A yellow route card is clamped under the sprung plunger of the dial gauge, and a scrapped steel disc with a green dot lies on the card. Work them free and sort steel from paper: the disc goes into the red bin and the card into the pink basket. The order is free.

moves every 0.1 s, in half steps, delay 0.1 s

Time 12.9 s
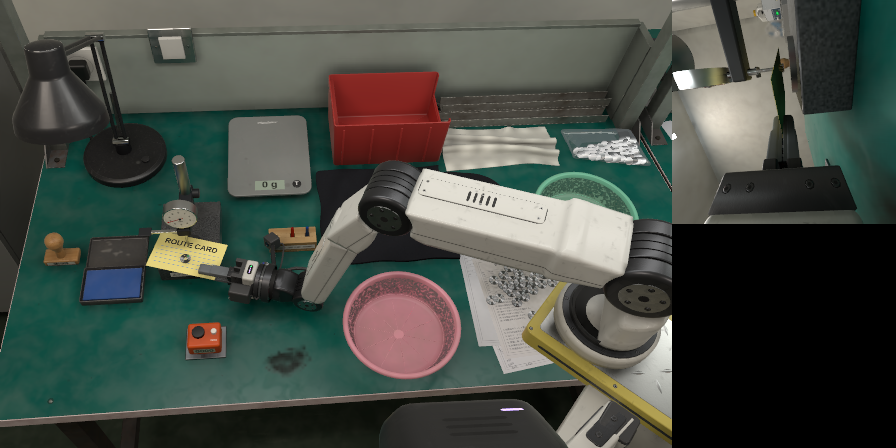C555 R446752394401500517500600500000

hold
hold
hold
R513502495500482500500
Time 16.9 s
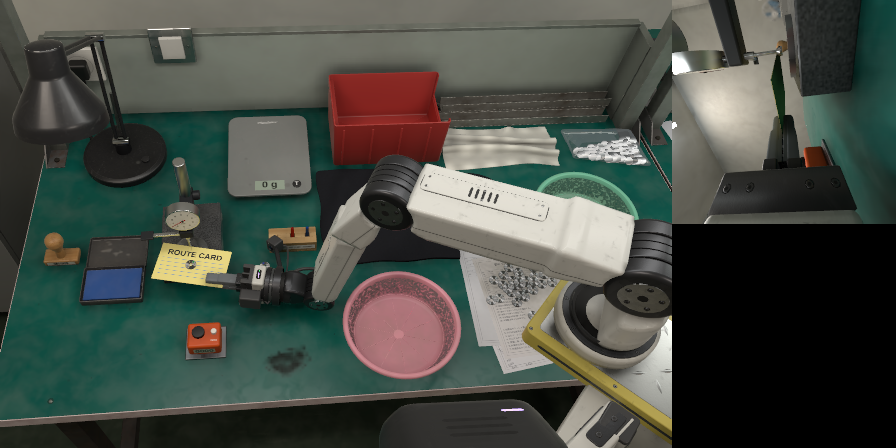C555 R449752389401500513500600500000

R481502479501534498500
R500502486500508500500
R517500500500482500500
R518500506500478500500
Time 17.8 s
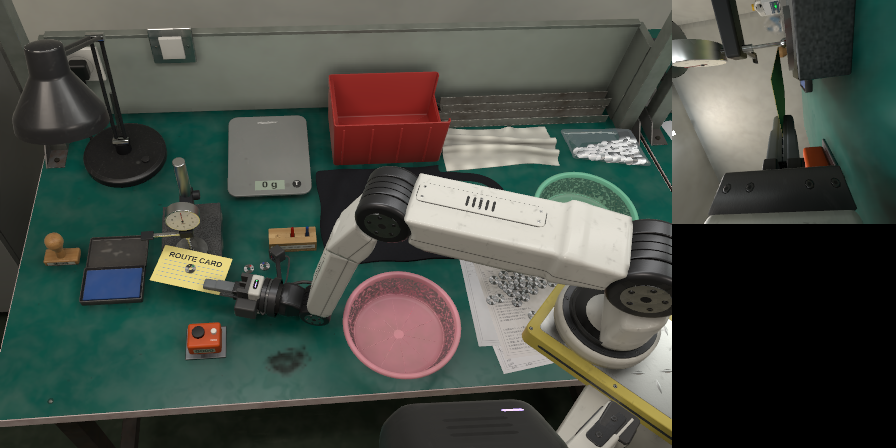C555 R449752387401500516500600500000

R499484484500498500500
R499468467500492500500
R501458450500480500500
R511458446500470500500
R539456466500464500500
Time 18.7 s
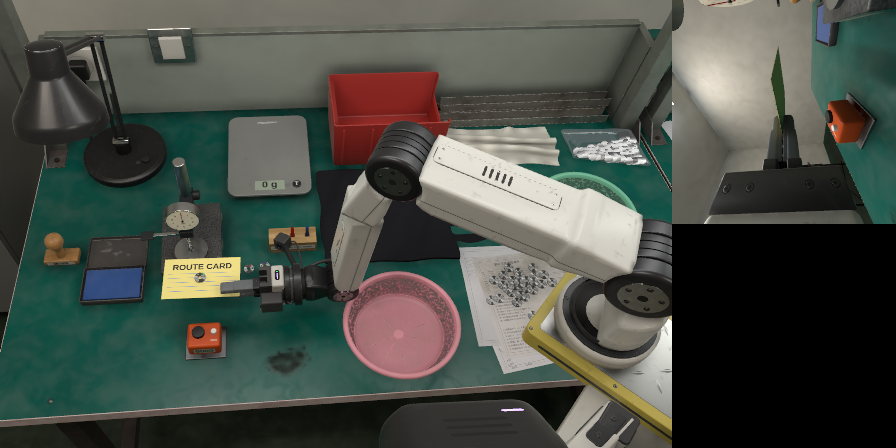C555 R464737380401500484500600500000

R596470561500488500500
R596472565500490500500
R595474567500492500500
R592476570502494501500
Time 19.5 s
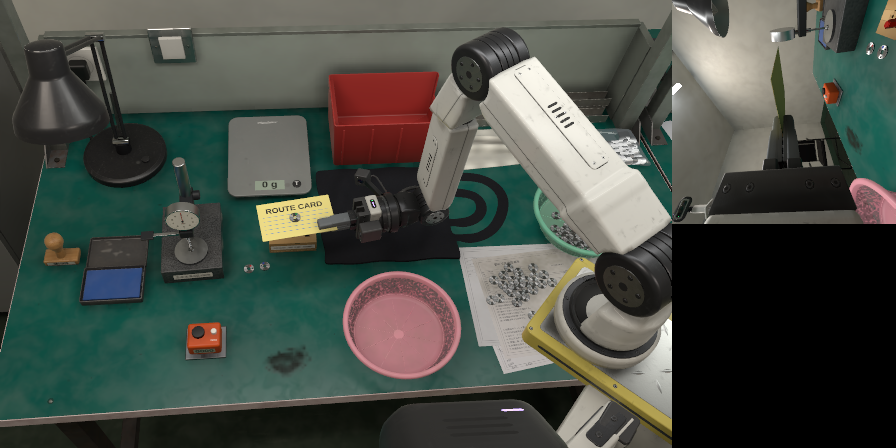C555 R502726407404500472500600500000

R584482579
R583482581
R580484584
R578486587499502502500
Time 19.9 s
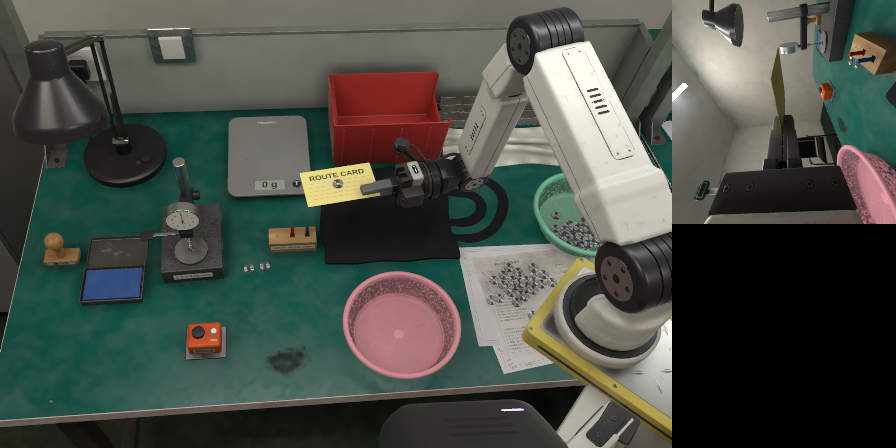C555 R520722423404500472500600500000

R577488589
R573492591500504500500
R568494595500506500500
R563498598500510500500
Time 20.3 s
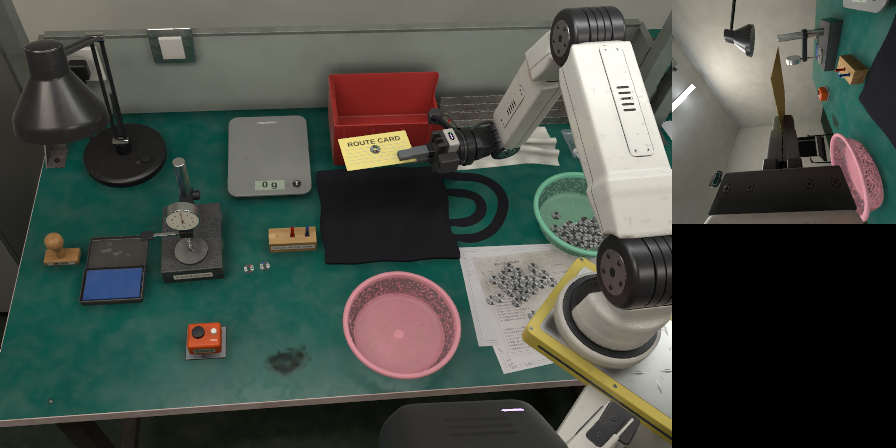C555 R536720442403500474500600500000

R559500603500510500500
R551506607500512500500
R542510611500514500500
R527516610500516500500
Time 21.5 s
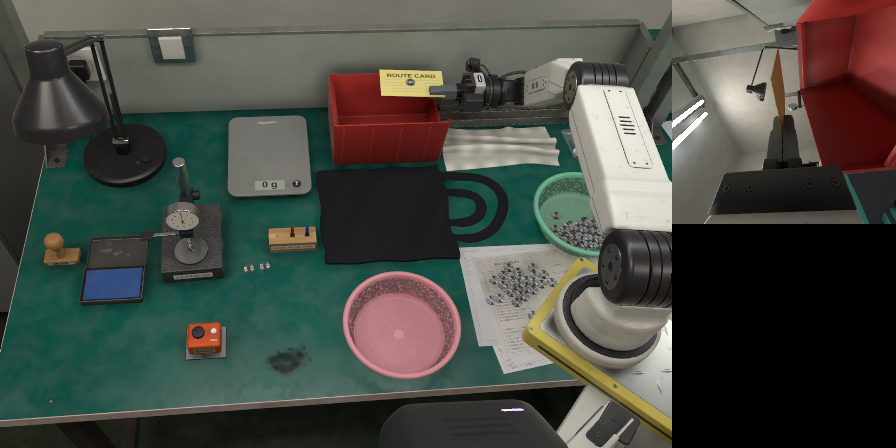C555 R550726486400500494500600500000

R498522499502502494500
R497544500502502484500
R497560500502500477500
R497562500501500474500
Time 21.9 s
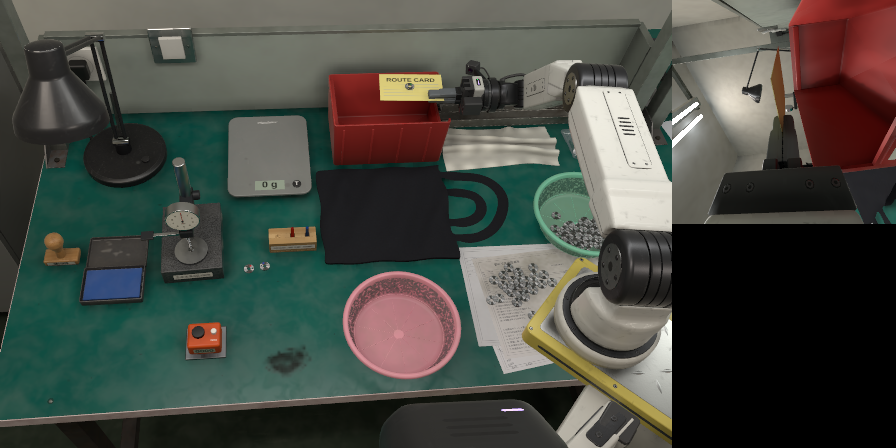C555 R550731486400507495507600501000

R497554498501500471500
R496540499502500470500
R494528501502500470500
R493522500502500470500
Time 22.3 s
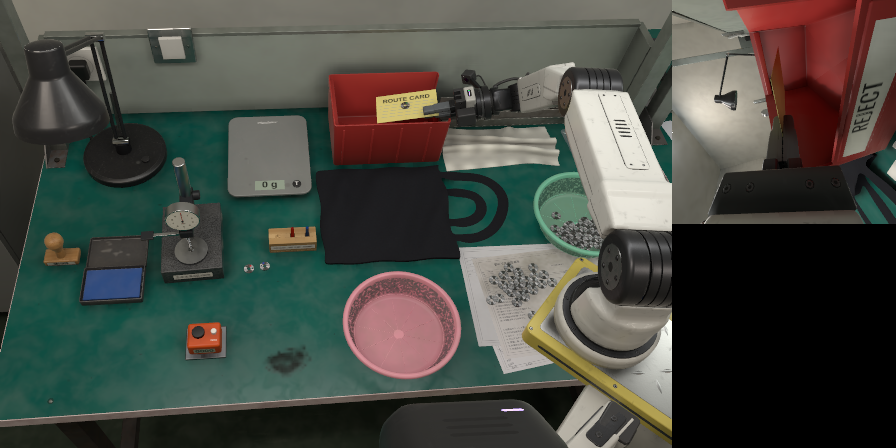C555 R549741486404527495527596502000

R491520499502500470500
R490516500502500470500
R490514500502500470500
R488510499502500470500
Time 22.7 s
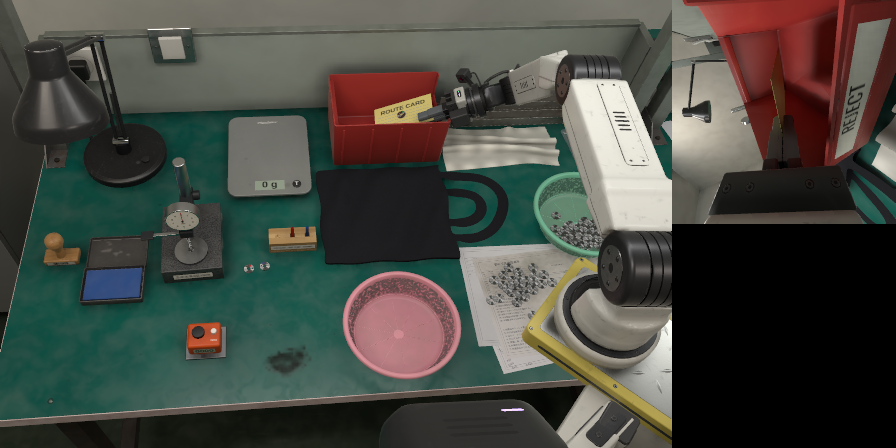C555 R547745486412547495547588503000

R486502500501500471500
R486494500501500471500
R487488498500500476500
R491484499501500481500
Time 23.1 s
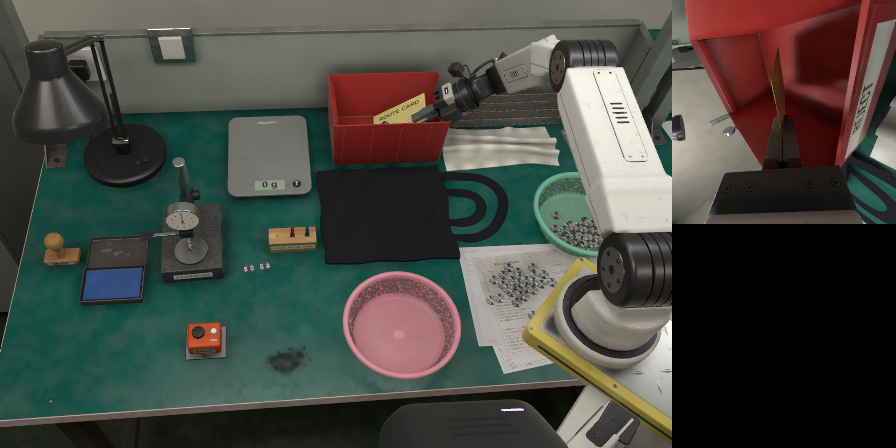C555 R544745486424565496565576504000

hold
R499496502501500496500
hold
hold
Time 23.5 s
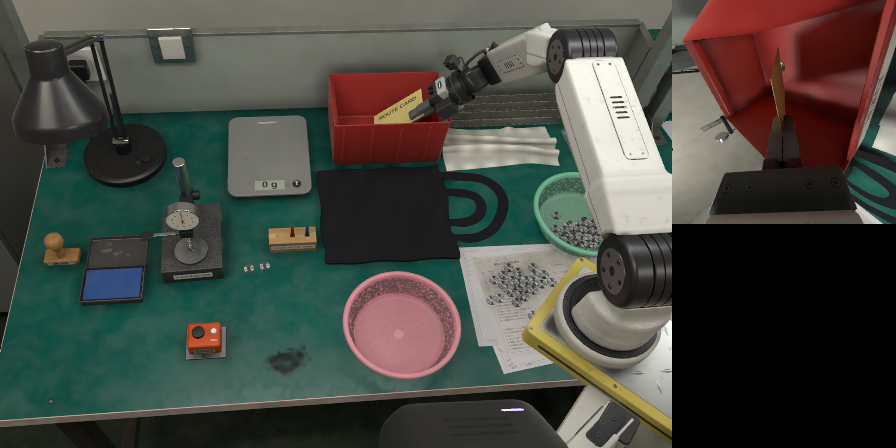C555 R543744486428570496569572504000

hold
R504478501
R506454502500500503500
R509424501505498506500
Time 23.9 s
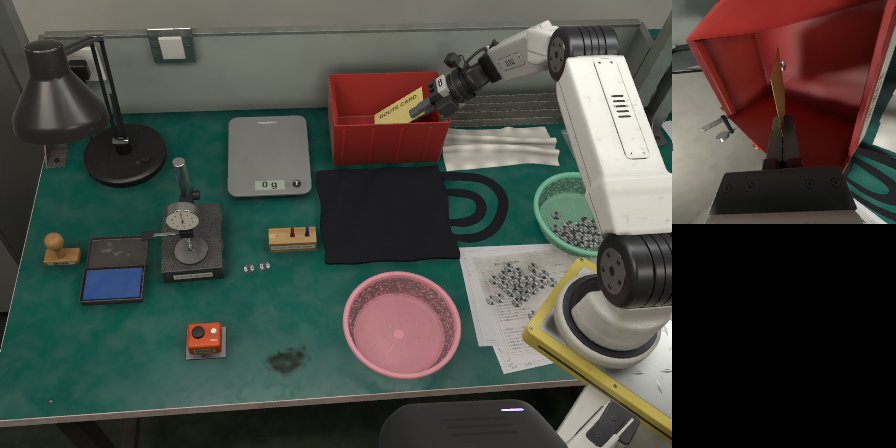C555 R544739486428569496569572504000

R510408497507496510500
R507398483511494515500
R499402463512492518500
R494428432510486517500
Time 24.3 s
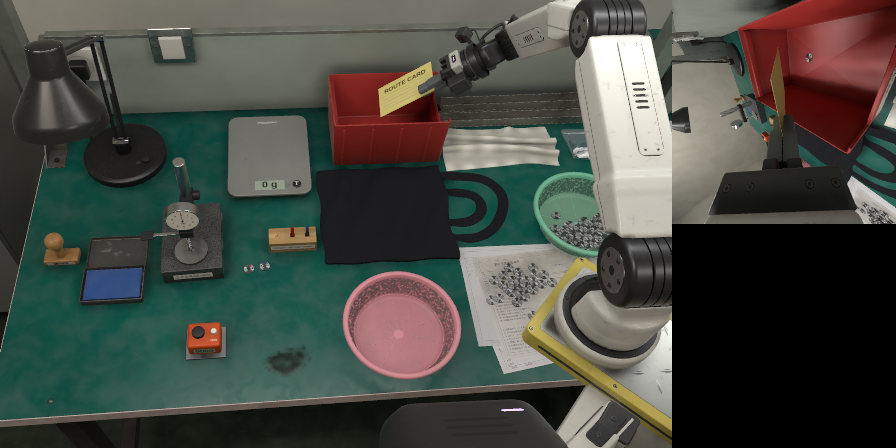C555 R545719482422562498561578512000

R493460407504480515500
R493492392496478509500
R494512388491478506500
R493524385486478502500
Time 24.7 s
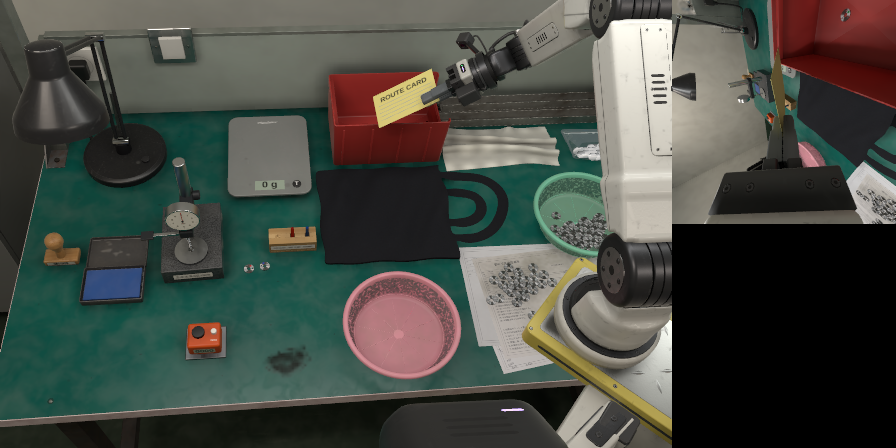C555 R544716462418556487553582519000

R495526386486478500500
R495526389486478500500
R495526389486478500500
R497526387488476499500
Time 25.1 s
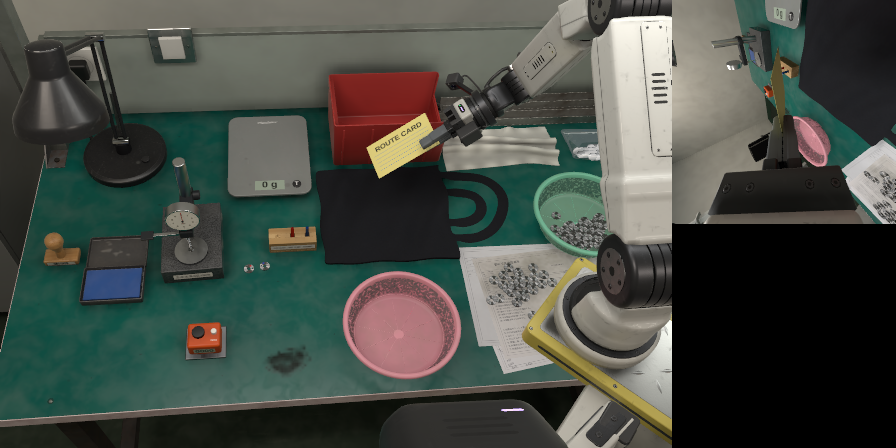C555 R543721438421553469550585519000

R497526387488476499500
R498524388490476500500
R498522388492476501500
R498522388494476501500
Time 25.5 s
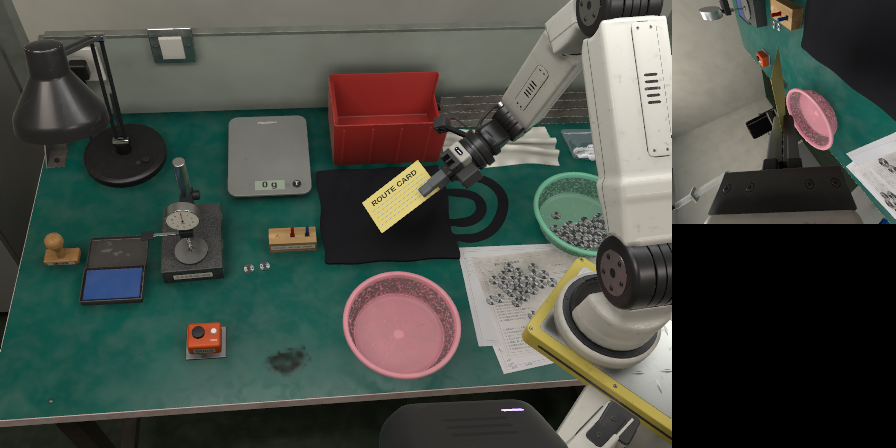C555 R542726415428551452546586521000

R498522388496476499500
R501522388499476502500
R503524389502476501500
R505524393506476502500
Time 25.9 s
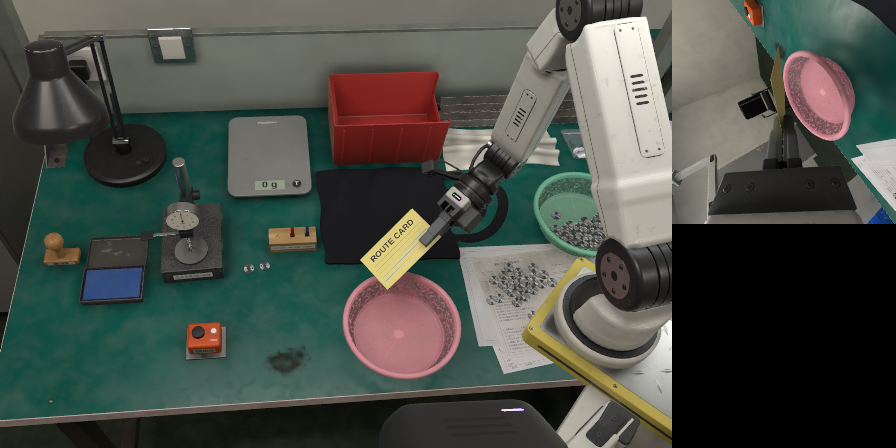C555 R542731392437550440542587528000

R508524403508476503500
R508520423509478501500
R508516444507484500500
R504508471
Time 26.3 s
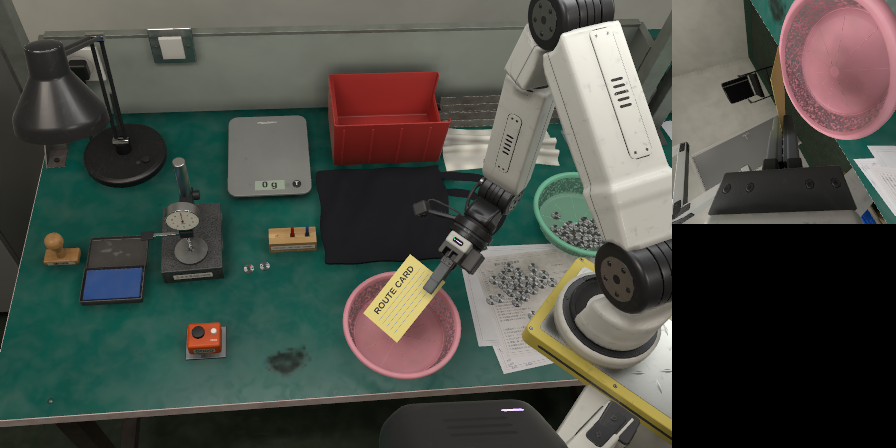C555 R544735375446553434536585539000

R501504491
R500500500500498500500
hold
hold
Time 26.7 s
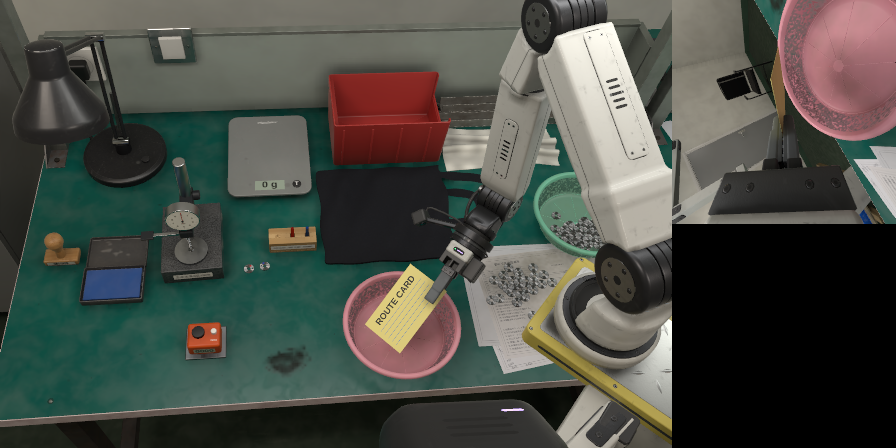C555 R544735374447553434535585540000

R500512500
R500526500
R500540500
R500548500
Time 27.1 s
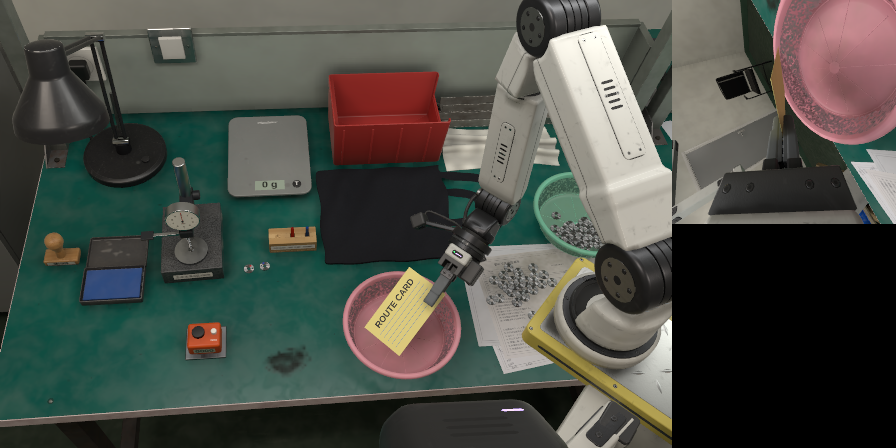C555 R544740374447553434535585540000

R500548500
R500540500
R500532500
R500524500
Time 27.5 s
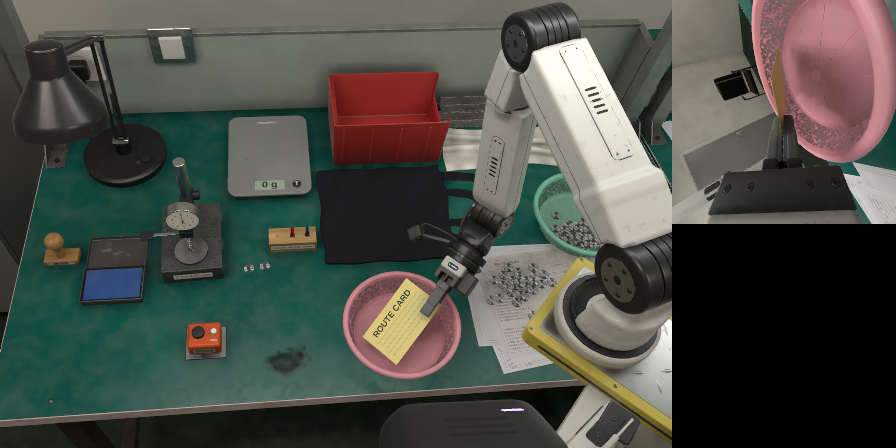C555 R544749374447553434535585540000

R500514500
hold
hold
hold
R499500502500500500522
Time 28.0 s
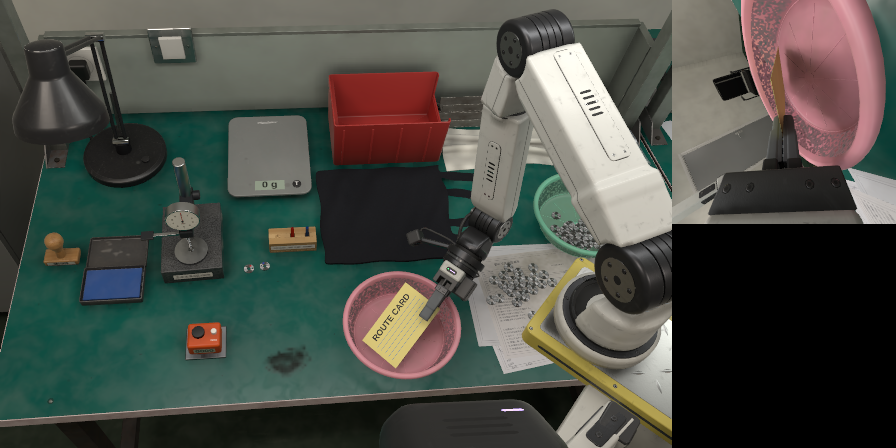C555 R544751374447553434535585540000

hold
R500500500
hold
R504496505
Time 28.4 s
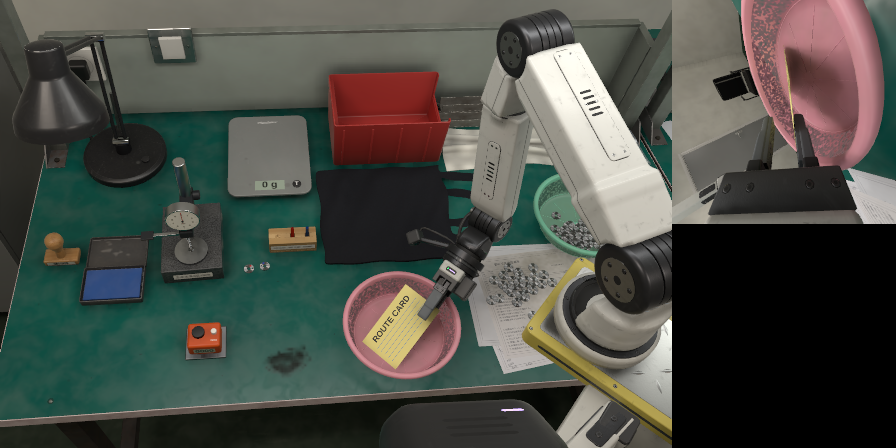C555 R544751374447553434535585540022

R512490514
R517482522
R520480524
R520474527500500500504
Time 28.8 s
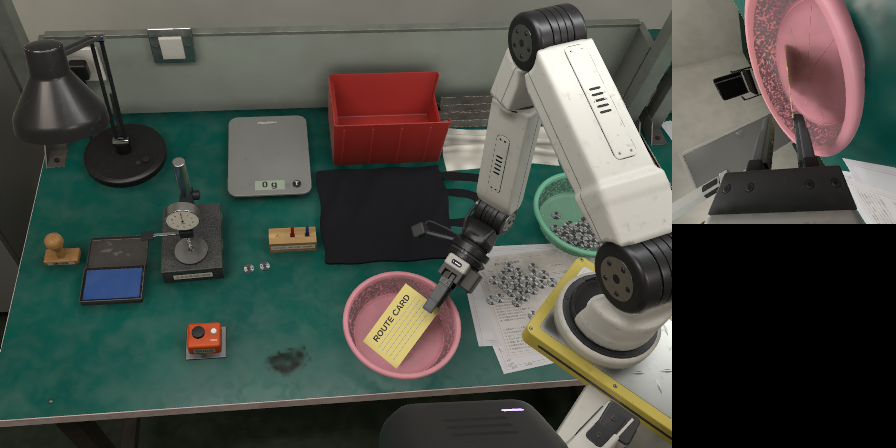C555 R547747377447553434535585540022

R521466525
R518450523500500500518
R514428518
R510414514500500500517
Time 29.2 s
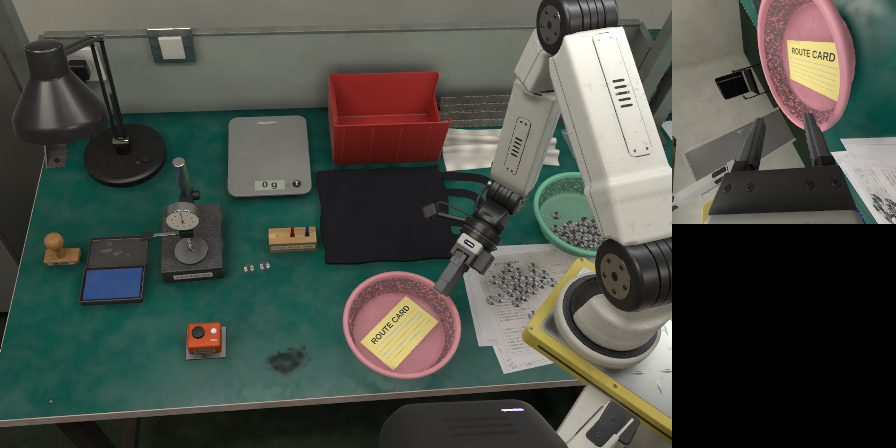C555 R551737382447553434535585540044

R509410511
R509422509500500500507
R507442507
R504466505
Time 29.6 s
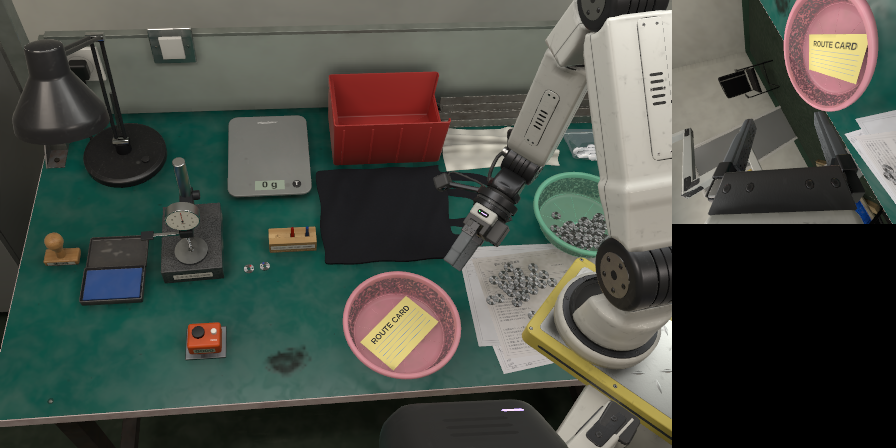C555 R553721384447553434535585540068

hold
R500496500
hold
hold
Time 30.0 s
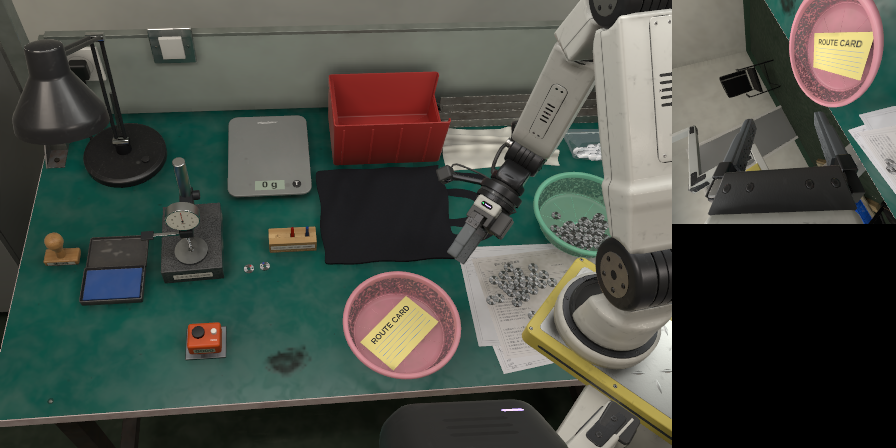C555 R553719384447553434535585540068

hold
hold
hold
hold
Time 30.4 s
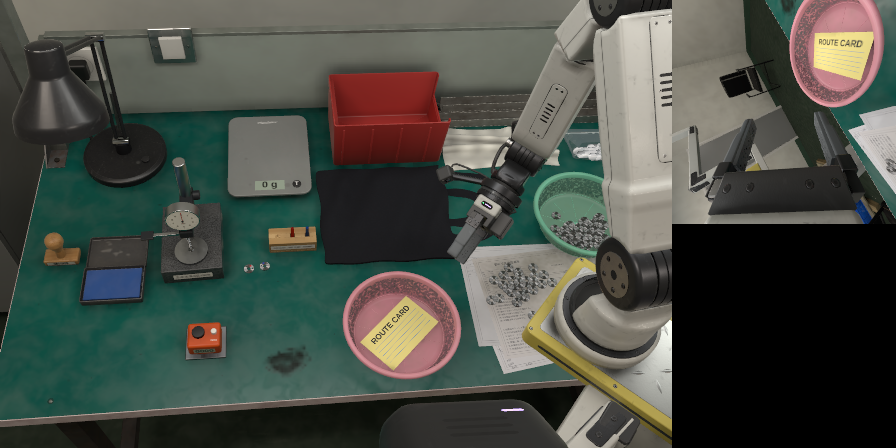C555 R553719384447553434535585540068

hold
hold
hold
hold
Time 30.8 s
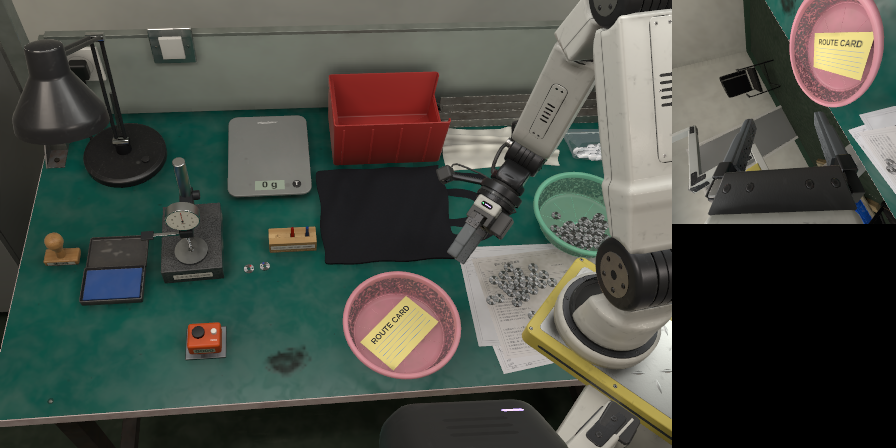C555 R553719384447553434535585540068

done
